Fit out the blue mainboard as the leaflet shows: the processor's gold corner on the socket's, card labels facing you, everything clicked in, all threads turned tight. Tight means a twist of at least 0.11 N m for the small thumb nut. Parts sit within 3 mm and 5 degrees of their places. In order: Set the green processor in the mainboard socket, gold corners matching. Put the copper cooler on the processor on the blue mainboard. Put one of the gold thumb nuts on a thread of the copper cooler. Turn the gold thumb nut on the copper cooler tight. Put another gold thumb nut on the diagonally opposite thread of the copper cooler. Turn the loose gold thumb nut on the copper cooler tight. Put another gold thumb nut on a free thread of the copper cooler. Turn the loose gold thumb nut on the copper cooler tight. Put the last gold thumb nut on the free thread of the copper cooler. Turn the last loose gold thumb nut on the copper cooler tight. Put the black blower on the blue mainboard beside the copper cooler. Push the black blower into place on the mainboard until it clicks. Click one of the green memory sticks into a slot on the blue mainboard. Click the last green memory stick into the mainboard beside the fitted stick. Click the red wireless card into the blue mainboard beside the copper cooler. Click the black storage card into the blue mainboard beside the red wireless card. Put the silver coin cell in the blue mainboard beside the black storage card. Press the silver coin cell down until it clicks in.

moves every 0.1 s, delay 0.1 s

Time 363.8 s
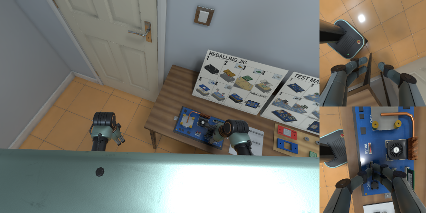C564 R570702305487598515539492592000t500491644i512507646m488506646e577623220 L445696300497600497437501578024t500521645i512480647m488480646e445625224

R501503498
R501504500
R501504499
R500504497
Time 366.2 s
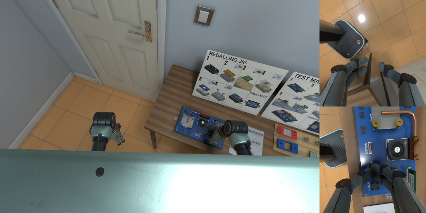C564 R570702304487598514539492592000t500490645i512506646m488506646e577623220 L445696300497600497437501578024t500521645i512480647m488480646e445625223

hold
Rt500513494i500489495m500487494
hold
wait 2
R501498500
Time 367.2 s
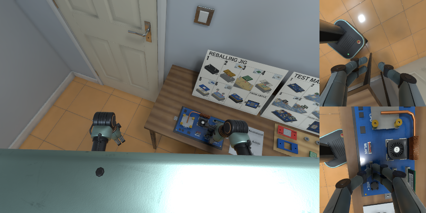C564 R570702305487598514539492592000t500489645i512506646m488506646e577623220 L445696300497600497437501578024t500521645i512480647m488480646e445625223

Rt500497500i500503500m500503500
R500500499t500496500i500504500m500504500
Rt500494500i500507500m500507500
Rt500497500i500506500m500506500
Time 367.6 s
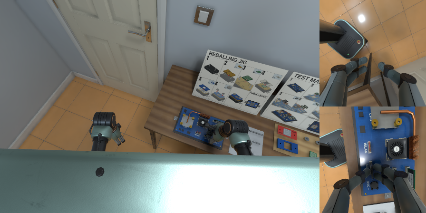C564 R570702305487598514539492592007t500485646i512510646m488510646e577623220 L445696300497600497437501578024t500521645i512480647m488480646e445625223

Ri500505500m500505500
hold
hold
R499498499
R500496499
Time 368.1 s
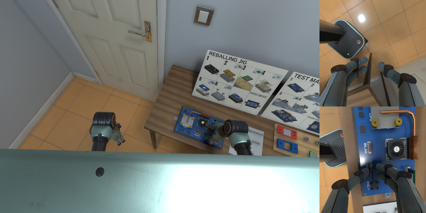C564 R570702305487598514539492592015t500483646i512516646m488516646e577623220 L445696300497600497437501578024t500521645i512480647m488480646e445625223

R500488499
R500480500
R499478500
R499480499
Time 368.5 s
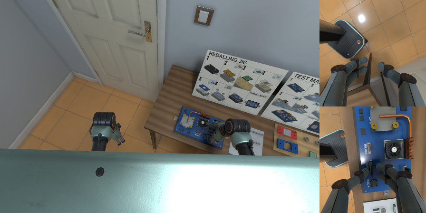C564 R570698305487598514539492592016t500483646i512516646m488516646e578623219 L445696300497600497437501578024t500521645i512480647m488480646e445625223

R500488499
R500496499
hold
hold
hold
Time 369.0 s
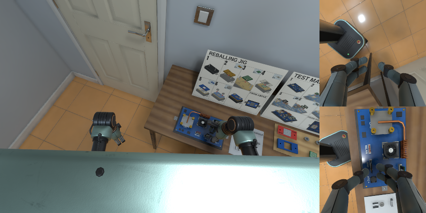C564 R570693305487598514539492592016t500483646i512516646m488516646e579622218 L445696300497600497437501578024t500521645i512480647m488480646e445625223

R505498498499504500500t500501500i500499500m500499500
R512497497498509500500
R524497494497517501500
R536497492495525501500
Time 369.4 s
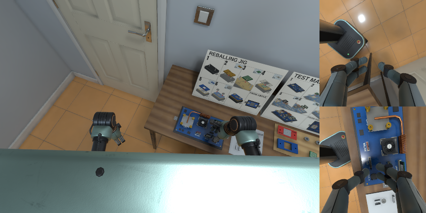C564 R574692304488598513548494588014t500484645i512515646m488515646e582622218 L445696300497600497437501578024t500521645i512480647m488480646e445625223

R547498490493531500500
R553499488493536500500
R555500488493538499500
R554501488493538498500
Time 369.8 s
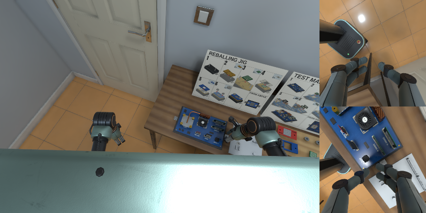C564 R594692300493599508583502556014t500484645i512515646m488515646e600614218 L445696300497600497437501578024t500521645i512480647m488480646e445625223

R544506491495535498500
R532512493496531498500
R519517496497526498500
R508519498498519498500
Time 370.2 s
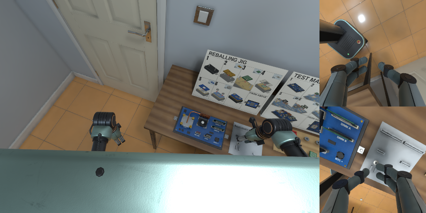C564 R612696296498600502600502509014t500484645i512515646m488515646e611607221 L444696300497600497437501578024t500521645i512480647m488480646e444625223

R501516498498513498500
R499510499499508498500
R499504499
hold
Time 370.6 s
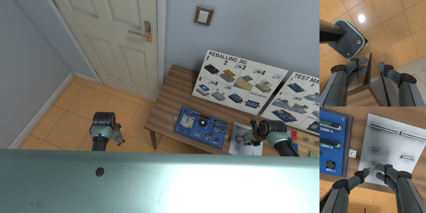C564 R613702296500600500600500491014t500484645i512515646m488515646e606611223 L445696300497600497437501578024t500521645i512480647m488480646e445625223

hold
hold
hold
R499504500
R499509500
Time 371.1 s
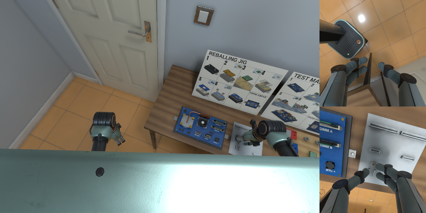C564 R613702296500600500600500491014t500484645i512515646m488515646e606611223 L445696300497600497437501578024t500521645i512480647m488480646e445625223

R500513499
R500515499499500500500
R500515500
R499513500500500500500
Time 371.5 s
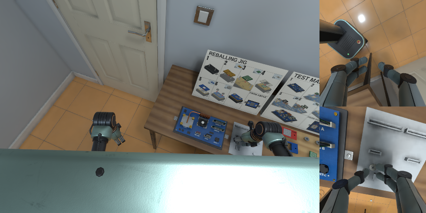C564 R613709296500600500600500491014t500484645i512515646m488515646e603614226 L445696300497600497437501578024t500521645i512480647m488480646e445625223

R499508499
R499504499
hold
hold
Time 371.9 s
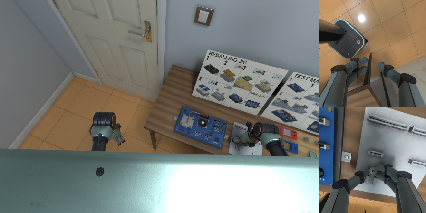C564 R614712296500600500600500491013t500485645i512515646m488515646e601616228 L445696300497600497437501578024t500521645i512480647m488480646e445625224

hold
Rt500504500i500496500m500496500
hold
Rt500504500i500496500m500496500
Rt500504500i500496500m500496500
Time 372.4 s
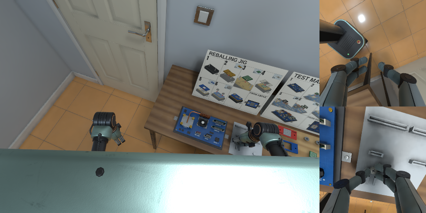C564 R614712296500600500600500491008t500487645i512512646m488512646e601616228 L445697300497600497437501578024t500521645i512480647m488480646e445625223

Rt500504500i500496500m500495500
Rt500499500i500495500
Ri500495500m500495500
Ri500495500m500494500
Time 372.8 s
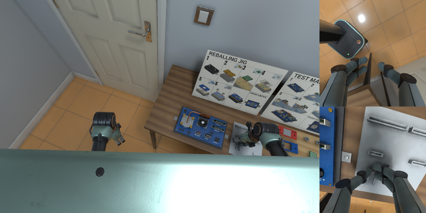C564 R614711296500600500600500491003t500489645i512508647m488510647e601616228 L445696300497600497437501578024t500521645i512480647m488480646e445625224

Rt500503499i500499499m500498499
Rt500507498i500497498m500497498
Rt500511497i500495497m500494497
Rt500509497i500494497
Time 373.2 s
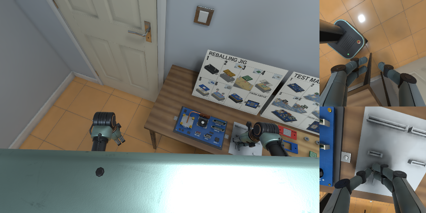C564 R614712296500600500600500491001t500490645i512507647m488509647e601616228 L445696300497600497437501578024t500521645i512480647m488480646e445625223

R499500498
R499498498
R499492498
R500482499
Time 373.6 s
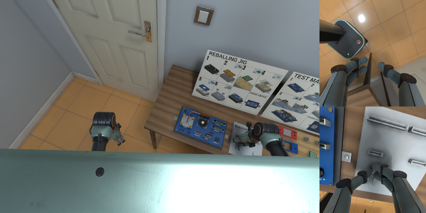C564 R613711296500600500600500491000t500491645i512507646m488508647e601615227 L445696300497600497437501578024t500521645i512480647m488480646e445625223

R500477499
R499479499
R499486499
hold
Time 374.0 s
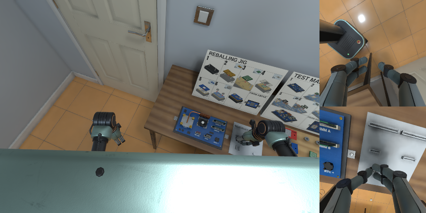C564 R613703296500600500600500491000t500491645i512506646m488508647e605612224 L445696300497600497437501578024t500521645i512480647m488480646e445625223

hold
hold
hold
hold
R496496500500495500500
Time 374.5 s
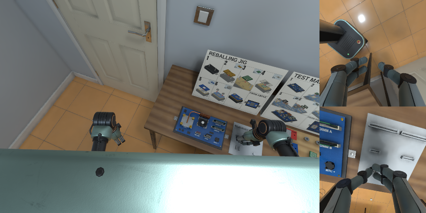C564 R613702296500600500600500491000t500491645i512506646m488508647e606611224 L445696300497600497437501578024t500521645i512480647m488480646e445625223

R492492500500489500500
R483489501500479500500
R475489503500469500500
R466490505500461500500
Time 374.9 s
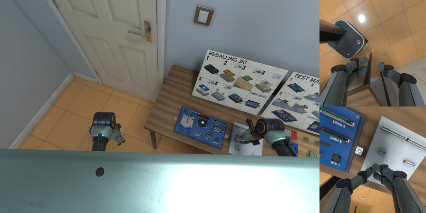C564 R609699297500600500599500514000t500491645i512506646m488508647e605612223 L445696300497600497437501578024t500521645i512480647m488480646e444625223

R460493505500457500500
R459498505500456501500
R462503506500457501500
R468507505500463500500
